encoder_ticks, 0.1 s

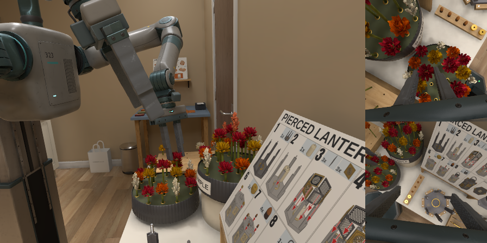R joints 103 78 -83 125 -85 84 -158, 515 -391 417, 34 16 -93, 43 -90 0, 128. L joints 107 5 -126 110 83 -46 58, 525 -61 188, 14 -15 -98, -75 -67 0, 38. Torso joints 842. Base. Camera 613 -780 475, -8 97 -23, 100 7 -5
3221,2941,1102,3473,1080,3001,255,128,3265,2108,616,3301,2993,1530,2704,38,842,0,0,2048

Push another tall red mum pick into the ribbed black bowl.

3221,2941,1102,3473,1081,3001,255,128,3257,2106,611,3299,2981,1532,2712,32,842,0,0,2048
